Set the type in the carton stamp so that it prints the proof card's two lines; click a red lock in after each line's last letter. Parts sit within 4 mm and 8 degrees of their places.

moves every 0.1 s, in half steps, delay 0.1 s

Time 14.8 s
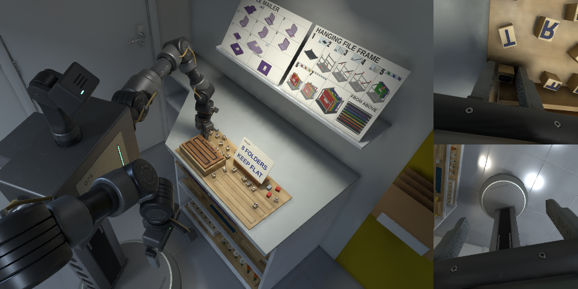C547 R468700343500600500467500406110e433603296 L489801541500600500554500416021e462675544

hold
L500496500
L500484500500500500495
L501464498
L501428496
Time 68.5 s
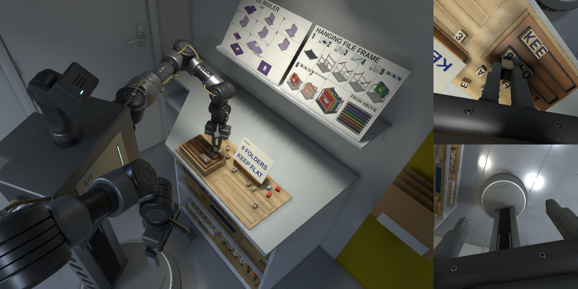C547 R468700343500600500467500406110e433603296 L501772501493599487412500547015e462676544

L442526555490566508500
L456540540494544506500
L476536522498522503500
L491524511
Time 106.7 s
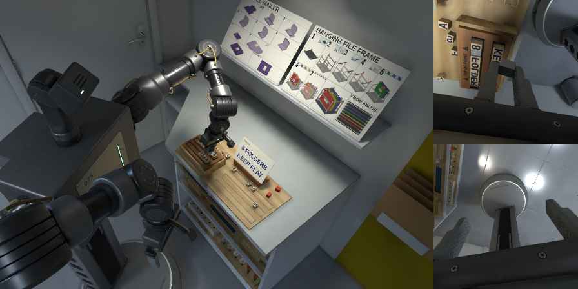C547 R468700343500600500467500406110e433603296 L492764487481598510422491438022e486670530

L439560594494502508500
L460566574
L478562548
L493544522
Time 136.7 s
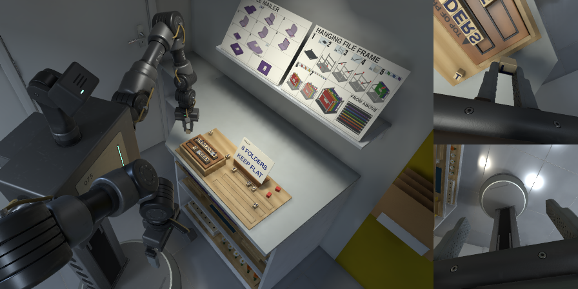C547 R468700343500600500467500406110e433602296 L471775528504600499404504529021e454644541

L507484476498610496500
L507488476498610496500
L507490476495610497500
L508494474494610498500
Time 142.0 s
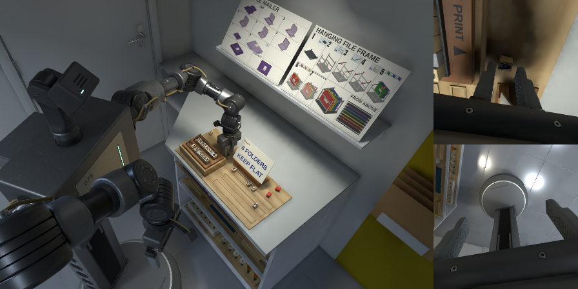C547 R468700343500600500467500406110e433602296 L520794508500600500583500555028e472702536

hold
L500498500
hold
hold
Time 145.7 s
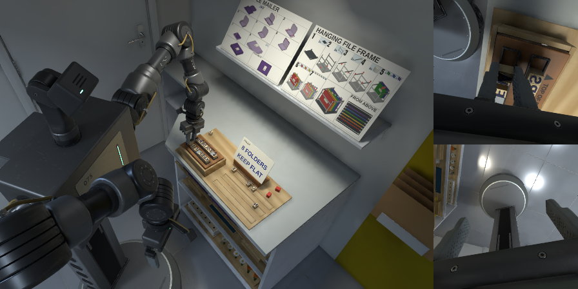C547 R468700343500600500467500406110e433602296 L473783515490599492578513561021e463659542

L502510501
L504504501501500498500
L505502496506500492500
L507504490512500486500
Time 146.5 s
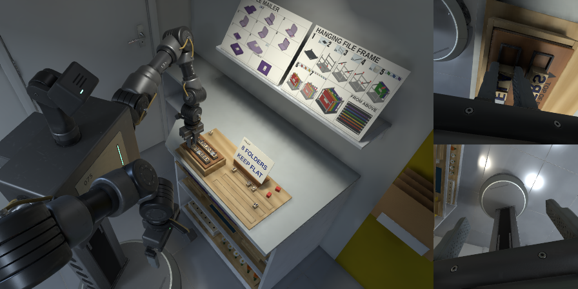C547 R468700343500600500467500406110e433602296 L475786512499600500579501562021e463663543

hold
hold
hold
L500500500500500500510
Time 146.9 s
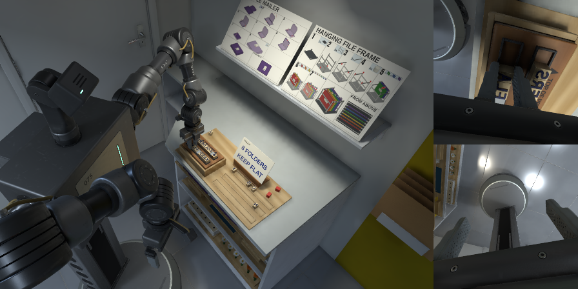C547 R468700343500600500467500406110e433602296 L476787511500600500579500562021e463664543

hold
hold
hold
L500492500
L500478500
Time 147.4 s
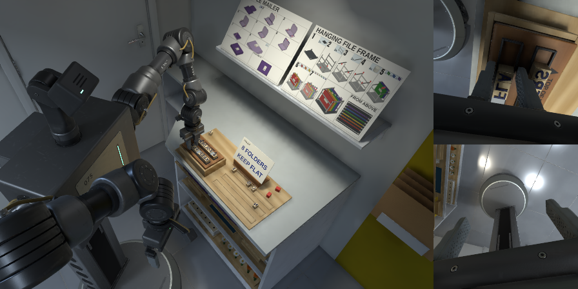C547 R468700343500600500467500406110e433602296 L476787511500600500579500562031e463663543

L504456505500498500500
L510434514500492500500
L523446537500484500500
L543486569500474500500
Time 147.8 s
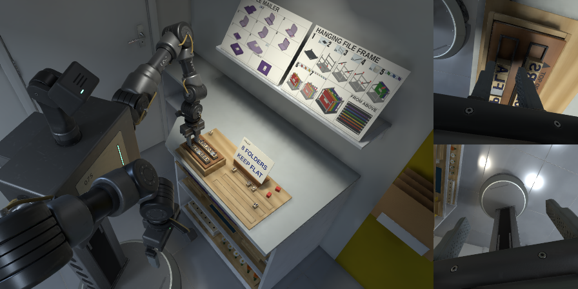C547 R468700343500600500467500406110e433602296 L477777513500600500577500564031e462652541

L556524596500470500500
L562540604500470500500
L562546604500472500500
L560548598500474500500
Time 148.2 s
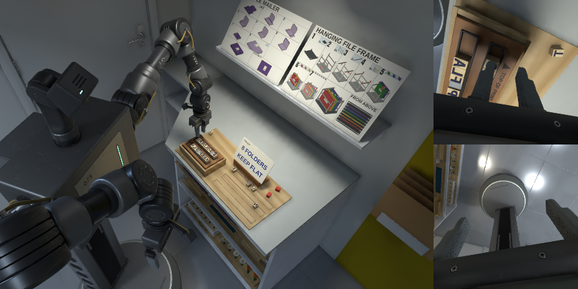C547 R468700343500600500467500406110e433602296 L488781531500600500562500578031e463657542

L551550585500478500500
L539548564503486499500
L525540541503492499500
L513526521
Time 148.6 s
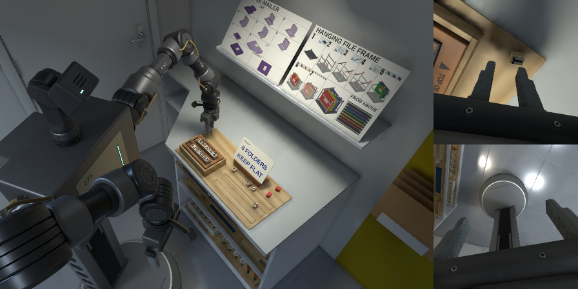C547 R468700343500600500467500406110e433602296 L498791547500600500551500586031e464670543

L504514508
hold
hold
hold
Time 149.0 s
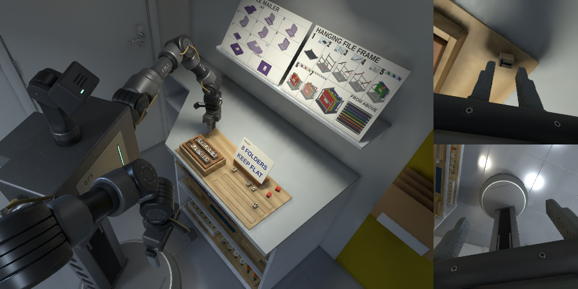C547 R468700343500600500467500406110e433602296 L499794549500600500551500586031e464672544

hold
L500516500
L500532500500498500500
L498536499
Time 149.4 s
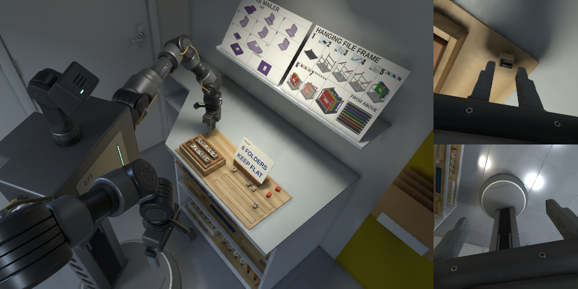C547 R468700343500600500467500406110e433602296 L499795549500600500551500586031e464675544

L500528500
L500516500
L501508498500500500486
hold
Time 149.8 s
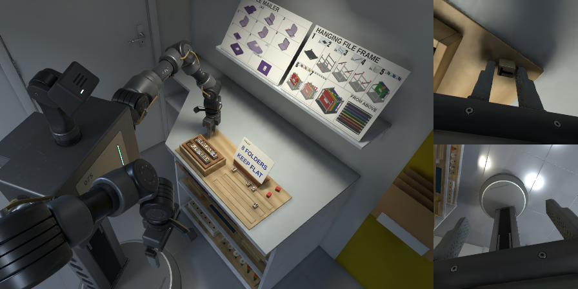C547 R468700343500600500467500406110e433602296 L499801549500600500550500587031e464679543

hold
hold
hold
hold
L499496502500500500495
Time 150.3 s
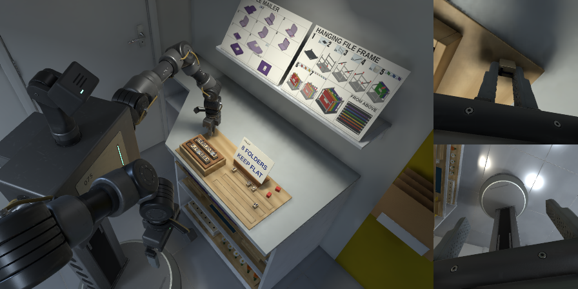C547 R468700343500600500467500406110e433602296 L499801549500600500550500587021e464680543

L498486499500492500500
L497470498501478498500
L491446489503450499500
L485426480503424499500
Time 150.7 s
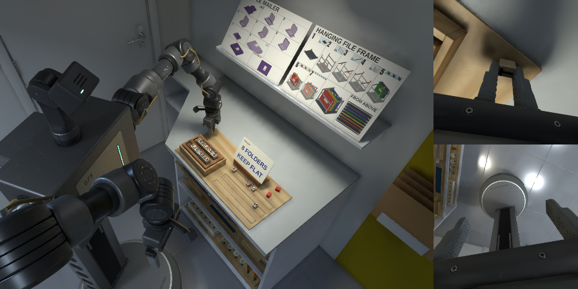C547 R468700343500600500467500406110e433602296 L499795548500600501536499593021e464673544

L478426468503406499500
L472438462504398501500
L469452457504394501500
L467462459505394503500
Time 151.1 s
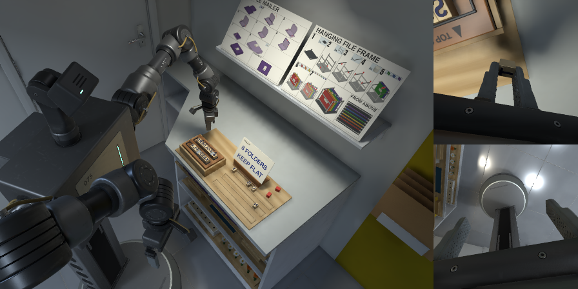C547 R468700343500600500467500406110e433602296 L493782541499600504469496595021e462659543

L467470456503392502500
L465476455502392504500
L463480451502394504500
L461484450503392507500
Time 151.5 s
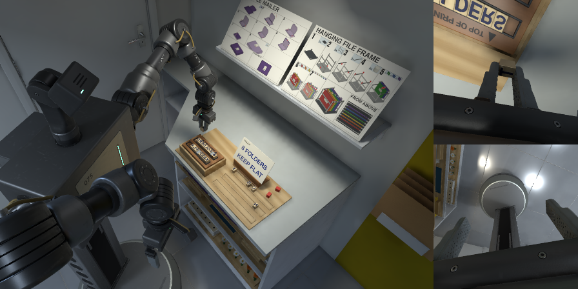C547 R468700343500600500467500406110e433602296 L486777532494600504414493550021e460655543

L461490450501392506500
L463496451498392506500
L463502451498396506500
L464506454498400506500
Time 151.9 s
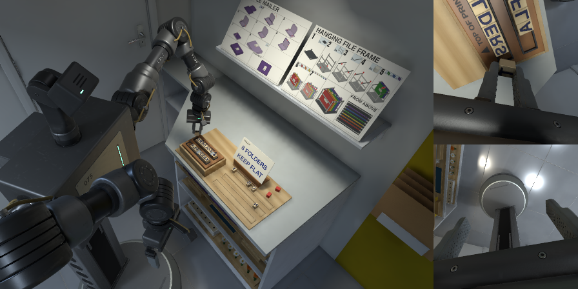C547 R468700343500600500467500406110e433602296 L479776523489599498403489479021e459654543

L469512457498418503500
L473516465498440503500
L482518476499466502500
L492514487
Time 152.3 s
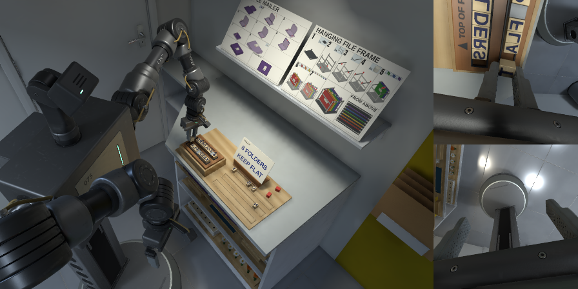C547 R468700343500600500467500406110e433602296 L473779516490599492421487440021e458656544

L497508498
hold
L500500500
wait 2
L498516499
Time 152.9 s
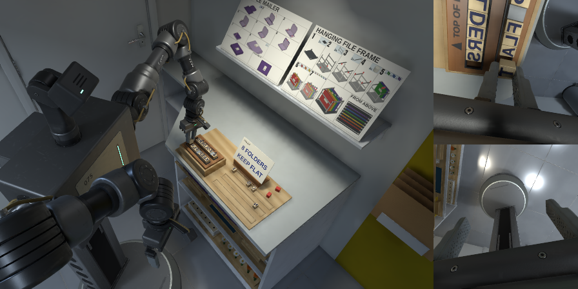C547 R468700343500600500467500406110e433602296 L473780515490599492422487439021e459657544

L497530501
L498530499
L503516499
L504508501
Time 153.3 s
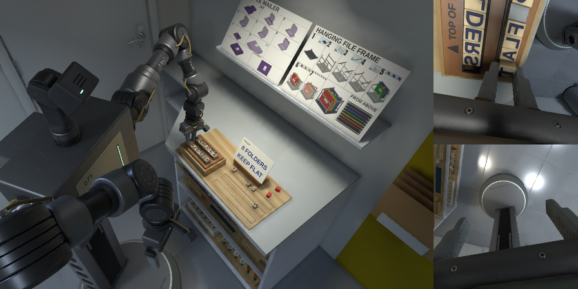C547 R468700343500600500467500406110e433602296 L473785515490599492422487439021e460662544

L506504499501500498500
L504504498506500492500
L501504496512500486500
L499506497513500485500
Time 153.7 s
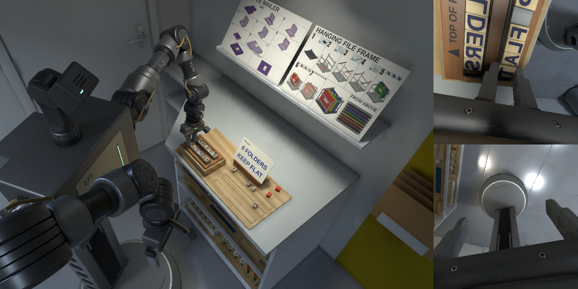C547 R468700343500600500467500406110e433602296 L473786515493600494421491439021e460662544

L499506497509500489500
L498504499504500493500
hold
hold
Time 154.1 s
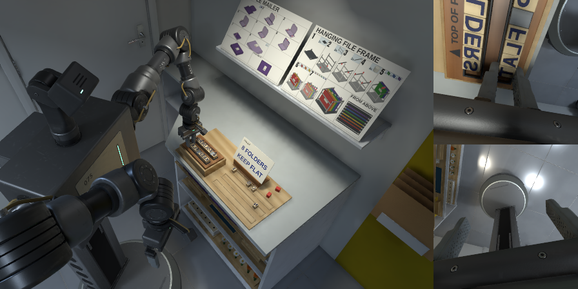C547 R468700343500600500467500406110e433602296 L473787515500600500421500438021e460663544

hold
L500500500500500500510
hold
hold
hold
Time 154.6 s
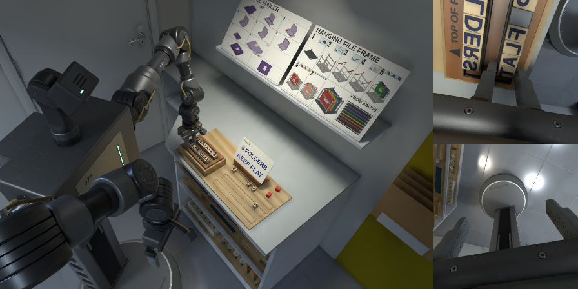C547 R468700343500600500467500406110e433602296 L473787515500600500421500438031e460663544

L500490500
L499474497
L510456475502498504500
L527446434504494505500
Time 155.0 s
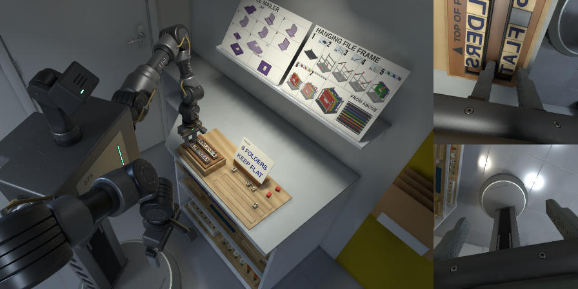C547 R468700343500600500467500406110e433602296 L474782513499600500422500438031e459660544

L552448405506492506500
L571462391507492507500
L572476406508492506500e563662475
L554488437e558612467
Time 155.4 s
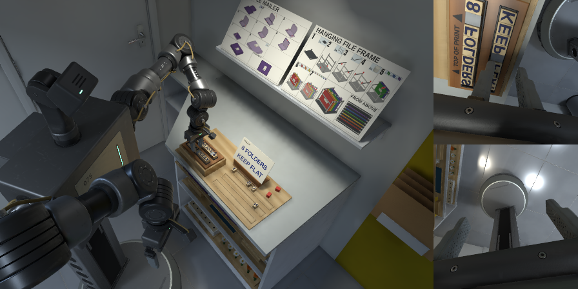C547 R468700343500600500467500406110e433602296 L485774494495600504425499434031e467681542

L537494462e549548470
L525498473502498501500e543512476
L524498475502498501500e544502474
L524498475502498501500e544494474
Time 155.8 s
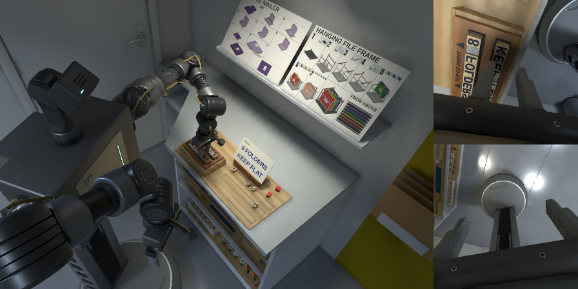C547 R468700343500600500467500406110e433602296 L491773488495600506426500433031e476687537

L527498475502498501500e541498475
L526498476502498501500e538498475
L528498473502498501500e542500470
L556498456503498502500e569496448
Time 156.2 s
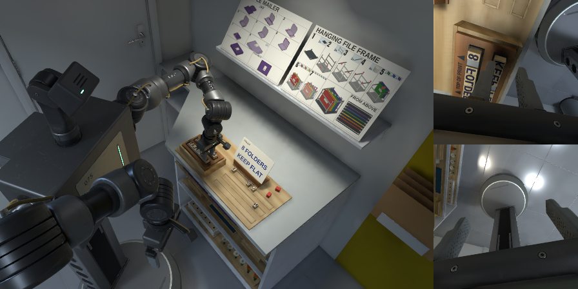C547 R468700343500600500467500406110e433602296 L496773482494600507427500432031e484686531

L592500431504494505500e599488417
L617506419506494506500e612478394
L626510420506494506500e608464382
L629514430506494506500e595458376
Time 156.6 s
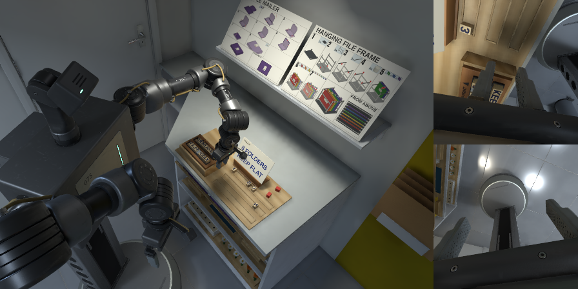C547 R468700343500600500467500406110e433602296 L517774468489599510430499429031e504682512

L631516441505494503500e579466375
L633522449503494502500e566484373
L632532454503496502500
L621538463503496502500
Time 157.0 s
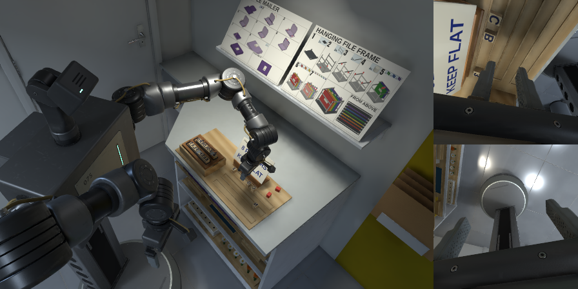C547 R468700343501600500467500406110e434602296 L543778457486598512433499426031e518679486

L603544473503496502500
L584548482e519550378
L568556488502498501500e506564372
L550556493e492574386
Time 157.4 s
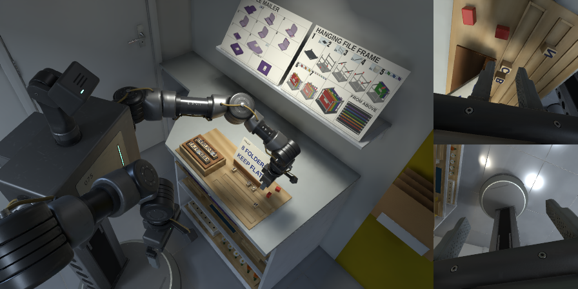C547 R468700343500600500467500406110e433602296 L562787452484598514434499425031e522688460

L526544498e487562426
L510528499e489536466
Le494514494
Le496506502
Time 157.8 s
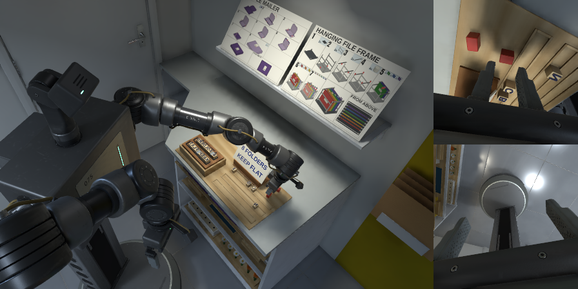C547 R468700343500600500467500406110e433603296 L566793451484598514434500425031e520697449

Le497500505
L497502501e496500502
Le496500502
Le497500501
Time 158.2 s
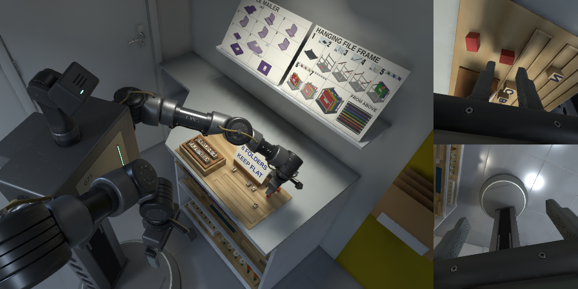C547 R468700343500600500467500406110e433602296 L565793451484598514434500425031e520697450

Le499500502
Le499502502
Le499502502
L500500500
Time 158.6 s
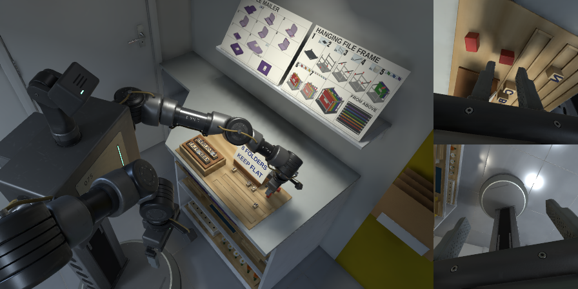C547 R468700343500600500467500406110e433603296 L565793451484598514434500425031e520697450

L500514500
L498534499500502500500
L497540501
L500526500
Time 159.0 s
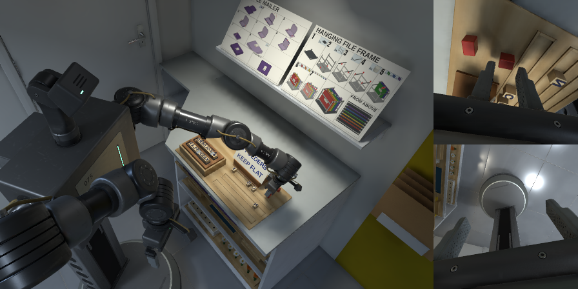C547 R468700343500600500467500406110e433603296 L565798451484598514434500425031e519703446

L502512501499500497500
L500506500499500497483
hold
hold
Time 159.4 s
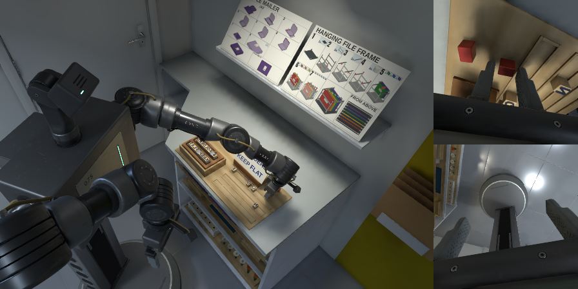C547 R468700343500600500467500406110e433602296 L565800452485598514434500425021e518704447

hold
hold
L500490500
L500472500500500500490
L497438505499500502500
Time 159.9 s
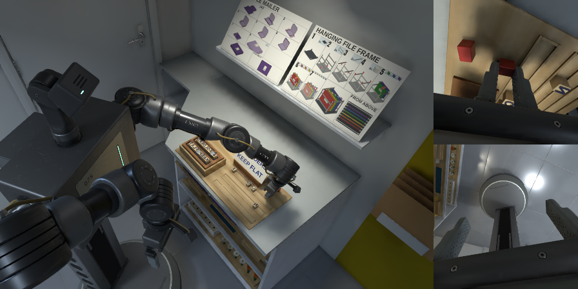C547 R468700343500600500467500406110e433603296 L565798451485598514434500425021e519701448

L489404509
L467396528498504503500
L438414550498506503500
L413438572497508505500e472430660
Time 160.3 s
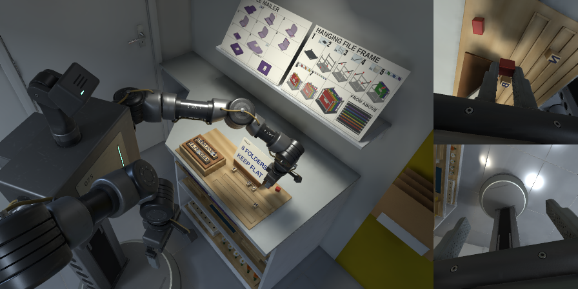C547 R468700343500600500467500406110e433603296 L559780456484598513432499427021e522683470

L404454582495506504500e461444655
L396468587496506507500
L392478589496506507500
L393484587497506505500
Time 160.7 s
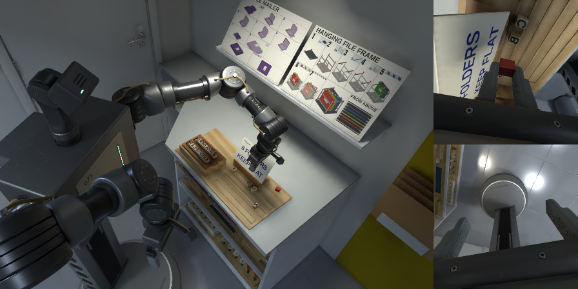C547 R468700343500600500467500406110e433602296 L540773473483598511428495430021e512675499

L393488587497506505500
L392492589497506505500
L394494590497506505500
L395498588498506503500
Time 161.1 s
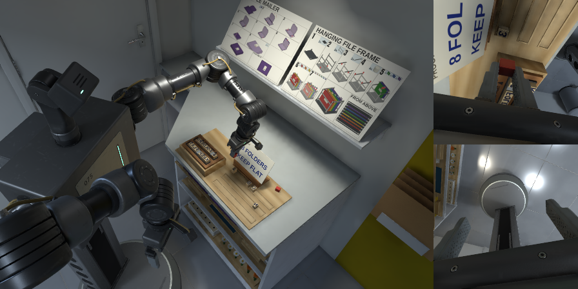C547 R468700343500600500467500406110e433602296 L520771491481598510426492434021e496674522

L393502587499506504500
L393504587499504504500
L396508587497504505500
L397512585497506505500
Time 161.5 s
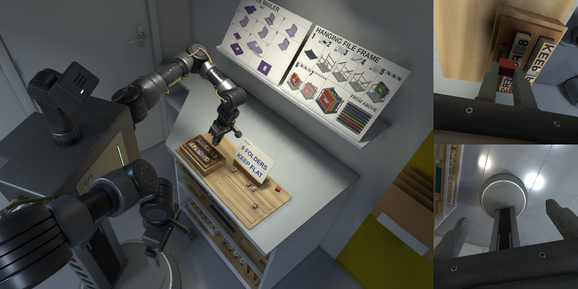C547 R468700343500600500467500406110e433602296 L499772509479597509424489436021e475677538

L401520583498506503500
L413524572499504502500
L433530556e434496523
L457526536e468490512
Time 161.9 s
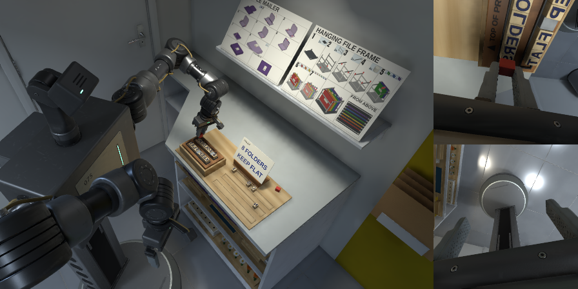C547 R468700343500600500467500406110e433602296 L482776524478597508422487439021e455678547

R501502498 L479520517
L495512504
hold
hold
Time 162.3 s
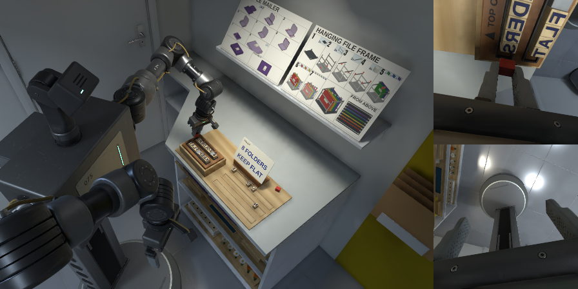C547 R468700343500600500467500406110e433602296 L479779526477597508422487439021e454677547

hold
L498512499
L499524497
L502524494
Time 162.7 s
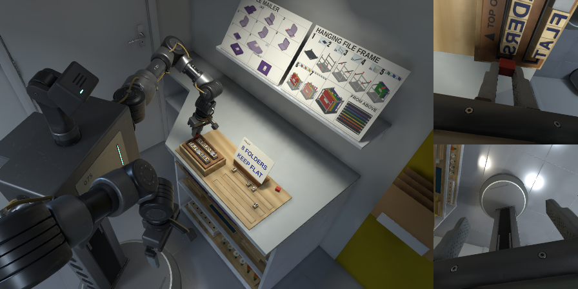C547 R468700343500600500467500406110e433602296 L479782526477597509422487439021e455678547

L507514493
L504508493
L502506497
L502506501
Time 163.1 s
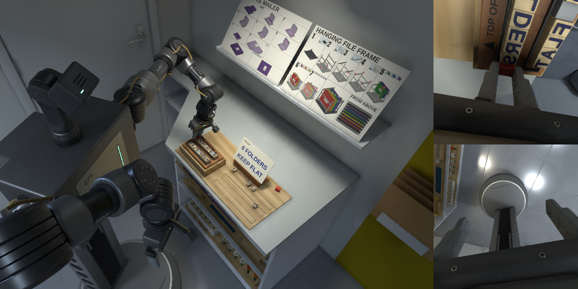C547 R468700343500600500467500406110e433602296 L480784525478597508422487439021e458678546

L502504504
L502504501506500494500
L498504499512500486500
L497506498513500485500
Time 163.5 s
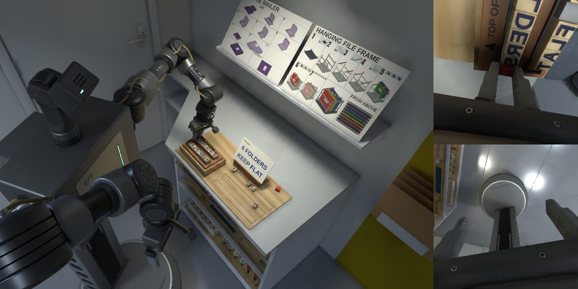C547 R468700343500600500467500406110e433602296 L480785525482598512421493439021e457678546

L496506499509500487500
hold
hold
L501502498
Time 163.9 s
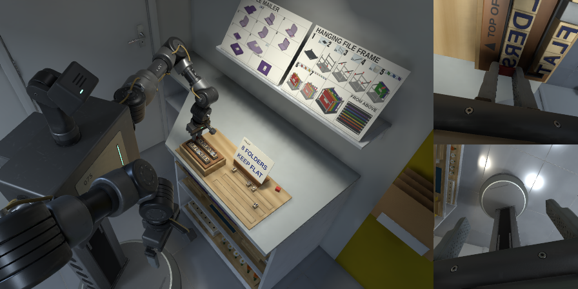C547 R468700343500600500467500406110e433602296 L480786525487598516421500438021e456678546

hold
hold
L501510498500500500500
L500516500
L500522500
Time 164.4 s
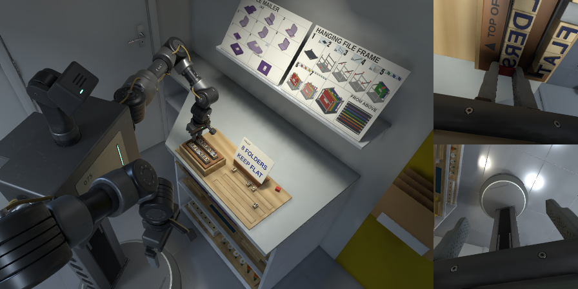C547 R468700343500600500467500406110e433602296 L480786525487598517421500438021e457678546

L500526500
L501526498
hold
hold
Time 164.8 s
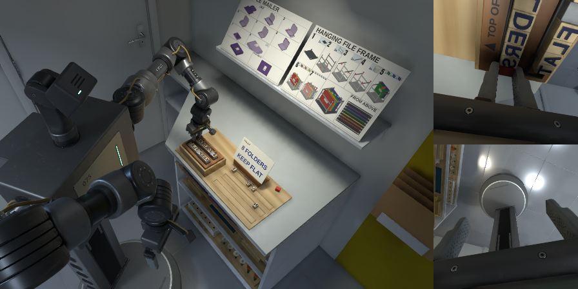C547 R467700343501600500467500406110e434602296 L480786525488598518421501438021e457678546

L501514498
L501504498
L501500498
L501496498
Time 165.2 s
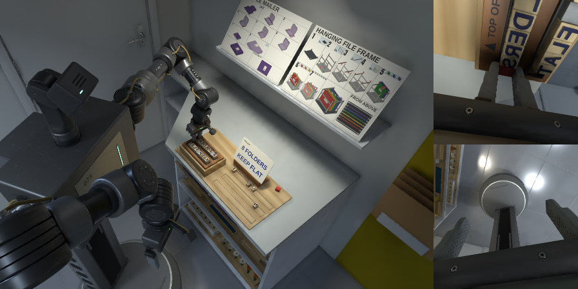C547 R468700344500600500467500406110e433602296 L480786525487598516421500438021e456678546

L501494498
hold
hold
hold
